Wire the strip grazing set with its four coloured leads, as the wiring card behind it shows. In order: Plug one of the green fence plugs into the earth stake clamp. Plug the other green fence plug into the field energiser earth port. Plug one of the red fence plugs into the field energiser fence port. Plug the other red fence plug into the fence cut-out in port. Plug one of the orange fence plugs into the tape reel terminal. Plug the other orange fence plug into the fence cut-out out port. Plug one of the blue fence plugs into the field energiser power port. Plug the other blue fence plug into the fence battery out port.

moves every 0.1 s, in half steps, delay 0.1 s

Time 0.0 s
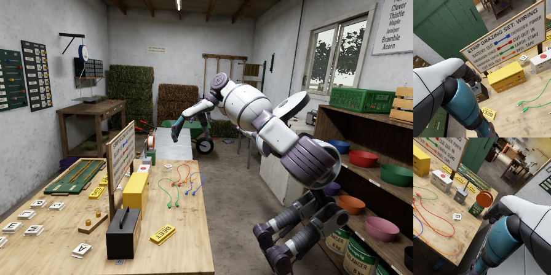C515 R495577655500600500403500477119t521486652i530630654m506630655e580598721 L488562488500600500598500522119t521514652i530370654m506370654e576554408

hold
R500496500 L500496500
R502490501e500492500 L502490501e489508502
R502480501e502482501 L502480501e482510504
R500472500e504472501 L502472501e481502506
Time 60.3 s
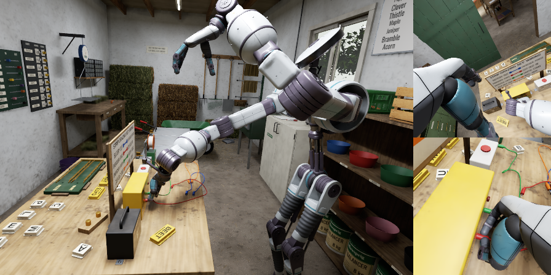C515 R438648498468589466495534594000t521546634i527570638m509556579e527570577 L488493488500600500598500522119t521514652i530370654m506370654e572508422

Rt502508497i502492496
Rt499500500i500501500
Rt500499500
Ri499501500
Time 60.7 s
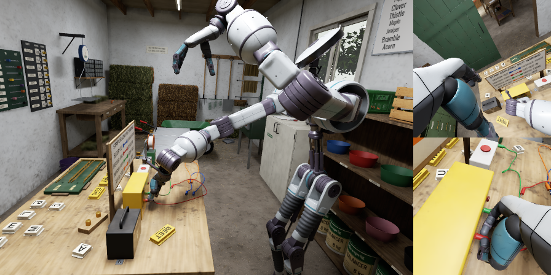C515 R439648498468589466495534594000t521545634i527570638m509556579e527570577 L488493489500600500598500522119t521514652i530370654m506370654e572508422

Rt500499500i500501500
Rt499497500i499503500
Rt501493499i499508499m500499504
Rt503489499i499511498m500498508
Rt503492499i499511497m500498509
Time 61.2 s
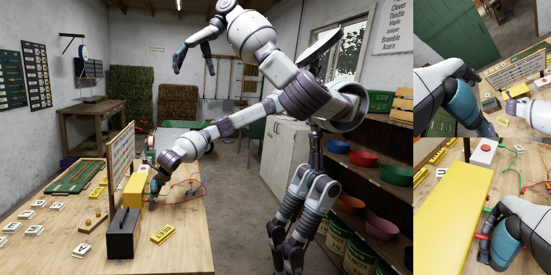C515 R439648498469589466495534594005t521540633i526576637m509555581e527570577 L488493488500600500598500522119t521514652i530370654m506370654e572508422

Rt502497500m500499509
Rt501501500m500500506
Rm499501504
hold
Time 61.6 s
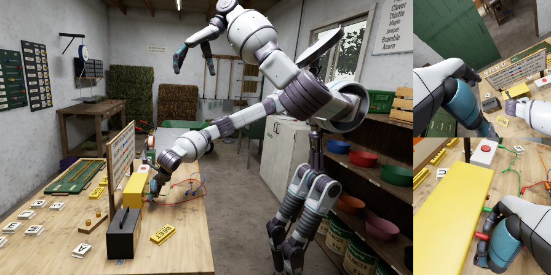C515 R439648497468589466495534594013t524535633i526582634m509554591e527570576 L488493488500600500598500522119t521514652i530370654m506370654e572508422

Rt500501500
Ri499502501m500500501
Ri499501501
hold
hold
Ri500500501
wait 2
R497502503498500499500
hold
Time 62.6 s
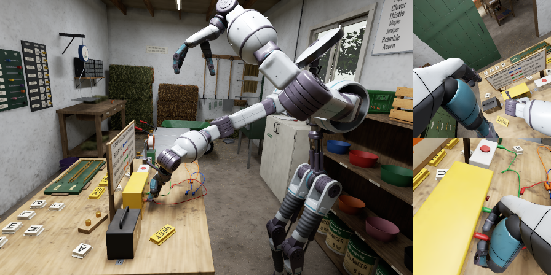C515 R439648498468589467495534594012t524536633i526581635m508554593e527570576 L488493488500600500598500522119t521514652i530370654m506370654e572508422

R499500504
R501486503i500500501
R508468503
R527452503i500499500
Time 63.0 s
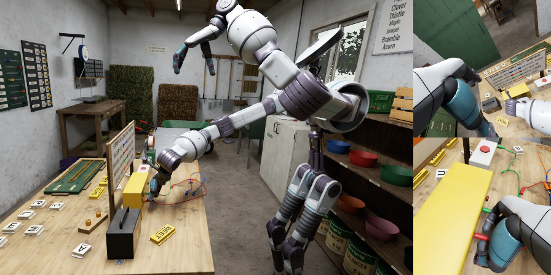C515 R439647498469589467495534594012t524536633i526582636m508554593e527570577 L488493488500600500598500522119t521514652i530370654m506370654e572508422

R546450508500498500500i500499499e485494556
R558456522503486499500e481496578
R556464539505472498500e482496593
R540480554508464496500e484496598
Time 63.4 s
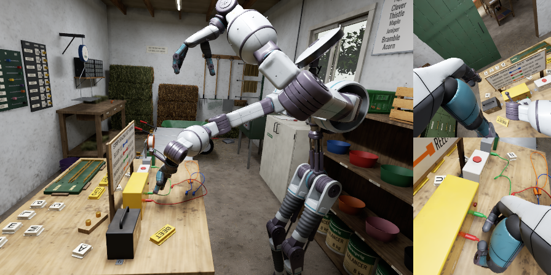C515 R449636501470589465489533594011t524536633i526581635m508554593e522568594 L488493488499600500598500522119t521514652i530370654m506370654e572508422

R520494562510462497500e487492591
R507502564510462497500e489490585
R502502560510462497500e493486580
R502498556509462499500
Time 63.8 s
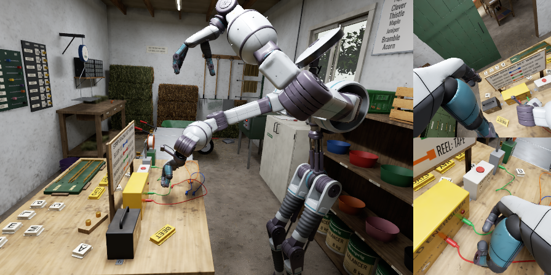C515 R454635512479591465467527590011t524536633i526581635m508554593e521567608 L488493489500600500598500521119t521514652i530370654m506370654e572508422

R503500552509462499500
R503502552508462501500
R504502550508462501500
R504502550508464503500e501478568
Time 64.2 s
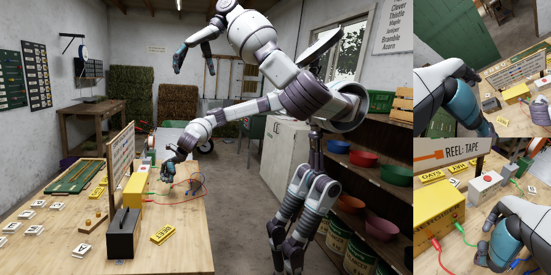C515 R455635524490594467441521578011t524536633i526581635m508554593e521563627 L488493488499600500598500522119t521514652i530370654m506370654e572508422

R502500547508464503500
R504500550509462503500
R504500548509462505500
R504502550507462505500
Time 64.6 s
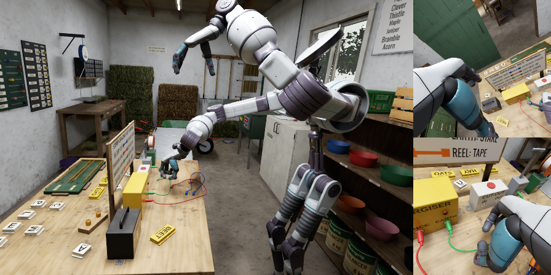C515 R456635535496596472422514560011t524536633i526581635m508554593e522559641 L488493488500600500598500522119t521514652i530370654m506370654e572508422

R504502550505464504500
R504500554505464504500e518476570
R506500555506462506500e520474571
R505500559506462508500e525476573
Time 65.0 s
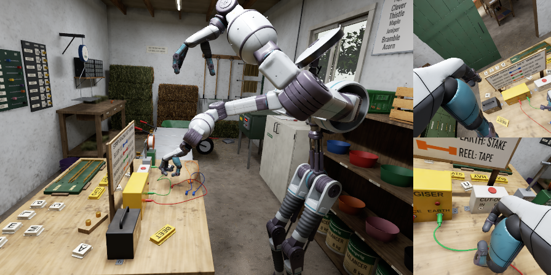C515 R457635544499597475409510541011t524536633i526581635m508554593e525556651 L488493488500600500598500522119t521514652i530370654m506370654e572508422

R507504560504462508500e529482574
R507510566504464506500e533484575
R507522566504466506500e535490570
R504534550502474505500e528500548
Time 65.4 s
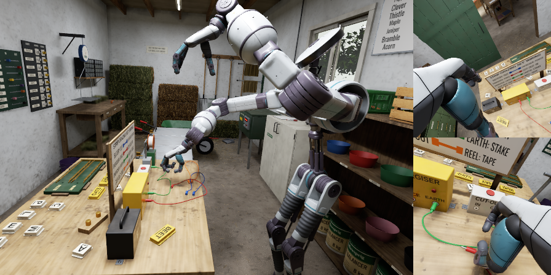C515 R459637559500598480401502512011t524536633i526581635m508554593e532552670 L488493488500600500598500522119t521514652i530370654m506370654e572508422

R503540529499484504500e519508526
R503530510499492502500
R499512504
hold
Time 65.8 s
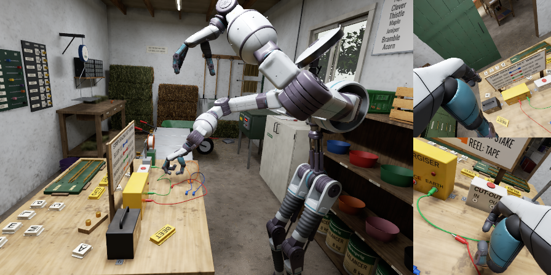C515 R459643565500598481400500501011t524536633i526581635m508554593e534553673 L488493489500600500598500522119t521514652i530370654m506370654e572508422

hold
hold
R500500500
R501508490500502500500
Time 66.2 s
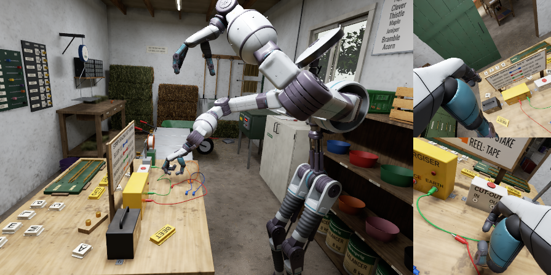C515 R459643564499598481400500501011t524536633i526581635m508554593e534553673 L488493488500600500598500522119t521514652i530370654m506370654e572508422

R502520471500508500500
R503534456500512500500
R503540448500514500500
R503540456500512500500
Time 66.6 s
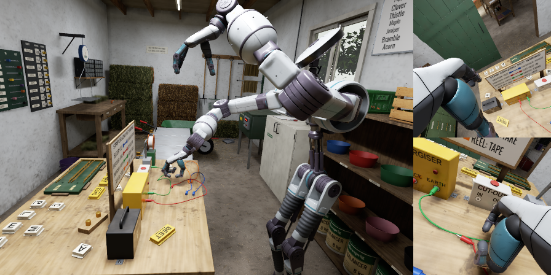C515 R459648558499598481400500507011t524536633i526581635m508554593e532559665 L488493489500600500598500522119t521514652i530370654m506370654e572508422

R503538473e490522467
R501532492
R500524500
R502516501
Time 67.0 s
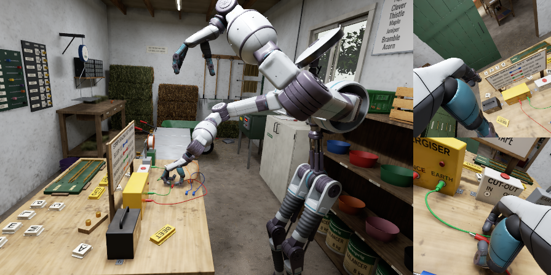C515 R460655553498598481401500511011t524536633i526581635m508554593e531563660 L488493488500600500598500522119t521514652i530370654m506370654e572508422

hold
R500502500
hold
hold
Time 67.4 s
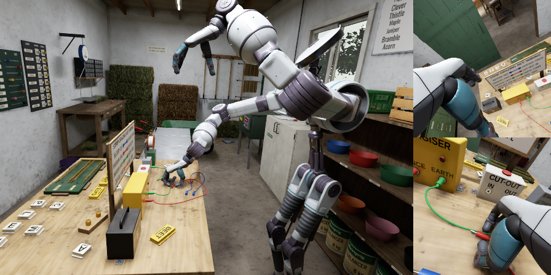C515 R460657553498598481401500511011t524536633i526581635m508554593e531563660 L488493488500600500598500522119t521514652i530370654m506370654e572508422

Rt500502500i500496500
Rt500504500i500495500
hold
Ri501495500
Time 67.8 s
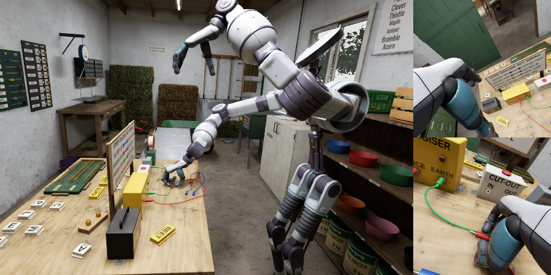C515 R460657554498598481401500511007t524538633i526577635m508554593e531563660 L488493489500600500598500522119t521514652i530370654m506370654e572508422

Rt500502500i501495500
Rt500502500i501495500
Rt500503500i500495500
Rt500504500i500495500
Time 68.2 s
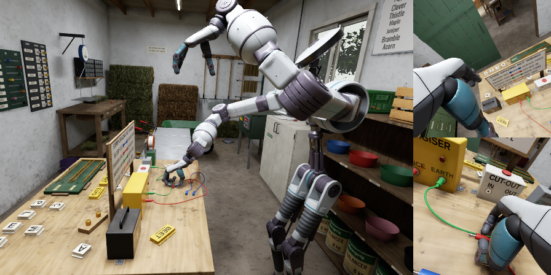C515 R460657554498598481401500511002t524541633i527572636m508554593e531563660 L488493488500600500598500522119t521514652i530370654m506370654e572508422

Rt500499500i500494500
Ri501494499
Rt501506498i502493496m500500499
Rt502517493i503486491m500500497
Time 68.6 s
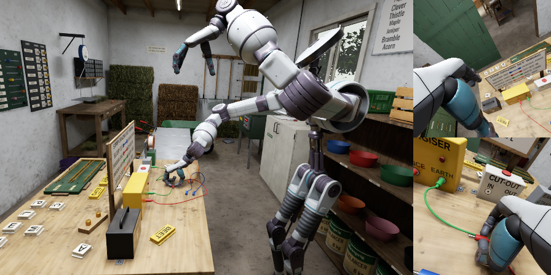C515 R460657554498598481401500511001t524540634i527568637m508554593e531563660 L488493488500600500598500522119t521514652i530370654m506370654e572508422

Rt502516494i503487492m500499496
Rt501515493i502487491m500500496
Rt501515493i501486491m500500496
Ri499485491m500500497
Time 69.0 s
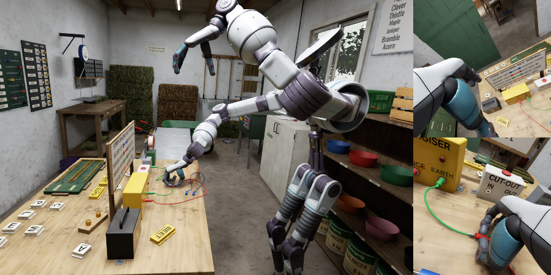C515 R460657554498598481401500511000t523544633i527569637m508554588e531563660 L488493488500600500598500522119t521514652i530370654m506370654e572508422

Rt503515493m500500497
Rt503516493i503484490m500501497
hold
Rt502517492i502483489
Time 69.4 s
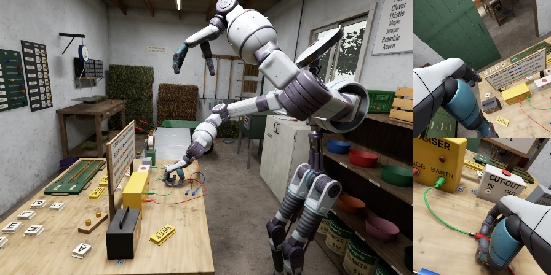C515 R460657554498598481401500511000t524544633i527569637m508555584e531563660 L488493488500600500598500522119t521514652i530370654m506370654e572508422

hold
Rt503518491i504482488m500500499
R500500500
R500492500
R500482500t503519490i504480487
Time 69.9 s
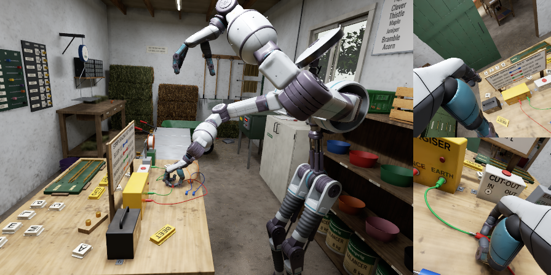C515 R460656554498598481401500511000t524544633i527569637m508555583e531563660 L488493488500600500598500522119t521514652i530370654m506370654e572508422

R498468499
R500460500t503521489m500500499
R501458498i504479486e495474507
R500462500
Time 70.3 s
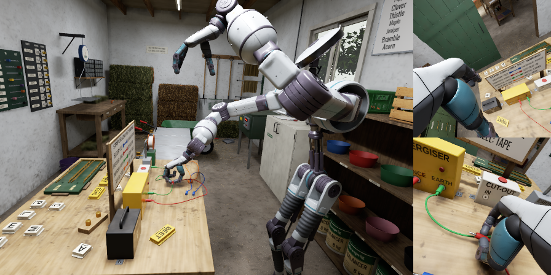C515 R460650554498598481401500511000t524544633i528569637m508555582e531561662 L488493488500600500598500522119t521514652i530370654m506370654e572508422

R500474500t503522488i504478485m500500499
hold
Rt504523487i505477484
hold
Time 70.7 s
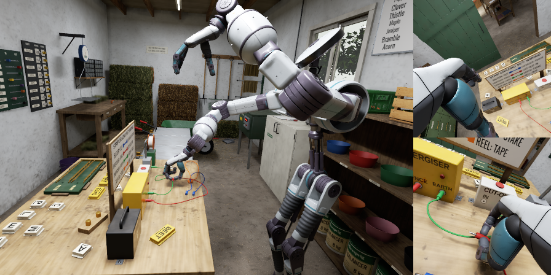C515 R460646553498598481401500511000t523544633i528569637m508555581e530558663 L488493488500600500598500522119t521514652i530370654m506370654e572508422

R498500499500502500500t504524486i505476483m500500499
R498500499500510500500
R499500497500520500500
R499500497500528500500t505525485i506475482
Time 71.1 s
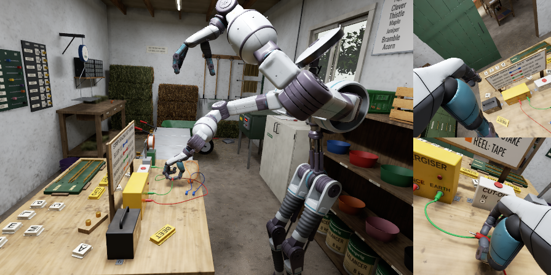C515 R459645554497598481401500516000t524544633i527569637m508555581e530558662 L488493489500600500598500522119t521514652i530370654m506370654e572508422

R499500497500534500500e489514471
R499500497502538501500t505526484i506474481m500501499
R499500497502538501500
R499500496502538501500
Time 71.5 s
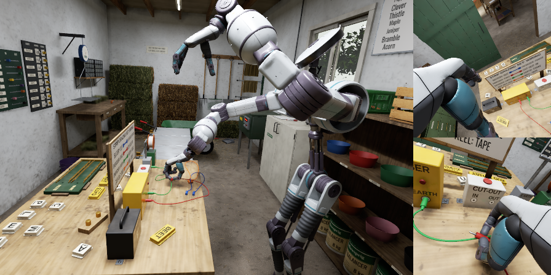C515 R459646553492598482410500543000t524544633i527569637m508556580e528562655 L488493488500600500598500522119t521514652i530370654m506370654e572508422

R499498497500538500500t505528483i507473480m500500499e489512458
R501500496500540500500
R501500498503540499500
R501504496503538499500
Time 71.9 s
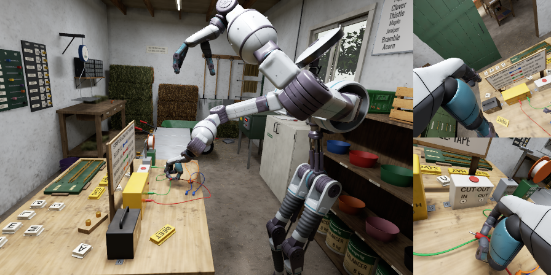C515 R459645553487598484423500564000t524544633i527569637m508556579e527564649 L488493489499600500598501522119t521514652i530370654m506370654e572508422

R498502495502538501500e491514454
R499500497502538501500
R499500496503538499500
R499500497501538498500
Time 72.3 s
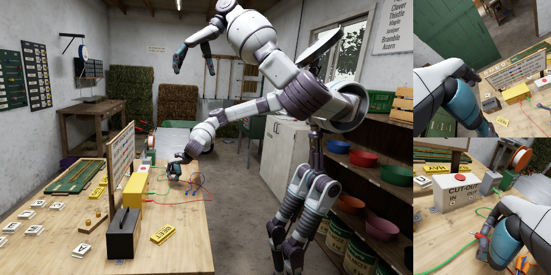C515 R458645553484598489443500582000t524544633i527569637m508556579e525568640 L488493488500600500598500522119t521514652i530370654m506370654e572508422

R499502497500538500500
R499500497502538501500e496514452
R498500495502538501500
R498500495502538501500
